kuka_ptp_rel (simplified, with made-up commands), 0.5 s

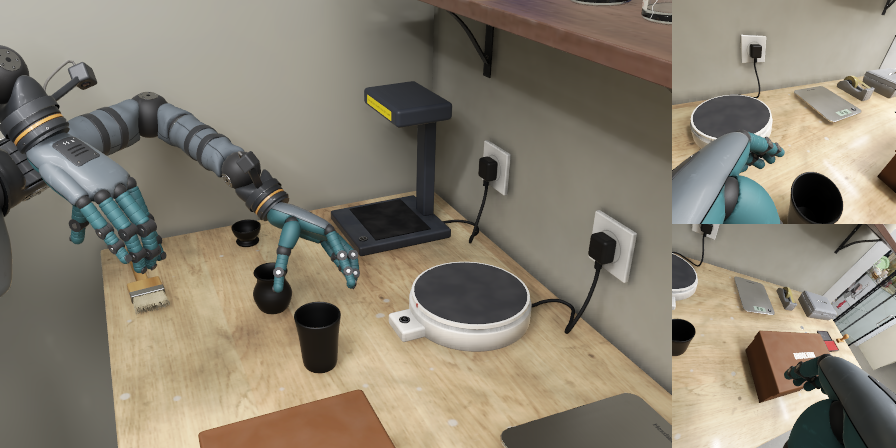R joints 126 13 -82 102 -89 98 -91, 380 43 1181, 0 0 -100, 100 0 0, 96, tips 15 -12 123, 21 106 124, 4 106 125, -13 107 122, -28 104 102. L joints -57 91 47 110 70 -27 79, 494 309 1000, 35 -60 -72, -86 -50 0, 96, tips 15 9 124, 21 -103 125, 4 -103 125, -12 -104 122, -28 -102 103. Torso joints 734. Camera 927 -467 1561, -40 79 -46, 90 43 -4

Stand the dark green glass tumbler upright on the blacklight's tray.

R: PTP_REL {A1 -0.04, A2 0.02, A3 -0.02, A4 -0.05, A5 -0.03, A6 -0.03, A7 -0.07}
L: PTP_REL {A1 -3.09, A2 4.70, A3 -2.11, A4 -0.67, A5 -9.81, A6 4.21, A7 12.06}
L: GRIP(90.1)
L: SET_thumb({thumb_x 0.1, thumb_y -4.4, thumb_z 0.1})
L: SET_index({index_x 0.0, index_y 4.4, index_z 0.1})
L: SET_middle({middle_x 0.0, middle_y 3.1, middle_z 0.0})
L: SET_ring({ring_x 0.0, ring_y 3.5, ring_z 0.0})
L: SET_little({little_x 0.3, little_y 1.6, little_z 0.8})
